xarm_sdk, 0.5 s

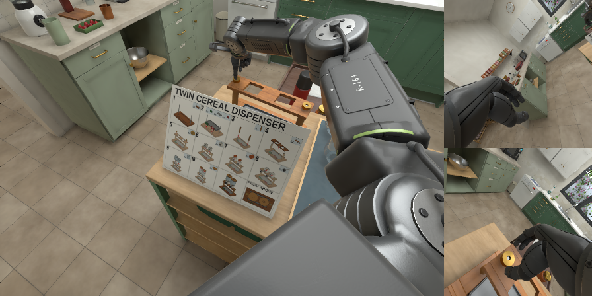R 671 -461 207, 0 0 -100, 69 -72 0, 41, tips 12 13 104, 20 66 105, 5 66 105, -8 34 55, -18 33 50. L 572 330 455, 36 -11 -93, -79 50 -36, 16, tips 13 -25 105, 20 -53 105, 5 -54 106, -8 -34 55, -18 -33 50. Base. Head -33 52. Camera 118 -40 636, 52 -33 -79, -54 -84 0
right.set_servo_cartesian([671.0, -460.8, 207.1, -179.9, -0.2, 43.5])
right.set_gripper_position(427)
right.move_thumb(12.2, 12.7, 104.2)
right.move_index(19.9, 66.0, 105.3)
right.move_middle(4.8, 65.8, 104.6)
right.move_ring(-8.4, 33.8, 55.3)
right.move_little(-18.3, 33.0, 50.0)
left.set_servo_cartesian([571.8, 329.9, 455.2, -158.6, 5.2, -120.1])
left.set_gripper_position(171)
left.move_thumb(12.9, -24.7, 104.6)
left.move_index(19.7, -53.2, 105.3)
left.move_middle(5.3, -53.8, 105.6)
left.move_ring(-7.9, -34.0, 55.3)
left.move_little(-17.7, -33.0, 50.2)
base.move(0.0, 0.0, 0.0)
head.move(-32.5, 52.0)

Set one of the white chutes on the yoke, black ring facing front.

right.set_servo_cartesian([672.2, -460.1, 209.8, -179.8, -0.1, 43.5])
right.set_gripper_position(431)
right.move_thumb(11.9, 12.5, 104.2)
right.move_middle(4.2, 65.8, 104.6)
right.move_ring(-8.4, 33.7, 55.3)
right.move_little(-18.1, 33.1, 50.1)
left.set_servo_cartesian([573.3, 331.3, 454.3, -158.7, 5.1, -120.1])
left.set_gripper_position(176)
left.move_thumb(12.9, -24.5, 104.6)
left.move_index(20.2, -52.9, 105.3)
left.move_middle(5.2, -53.5, 105.5)
left.move_ring(-7.9, -34.0, 55.4)
left.move_little(-17.5, -33.1, 50.2)
base.move(-2.9, -2.3, -0.2)
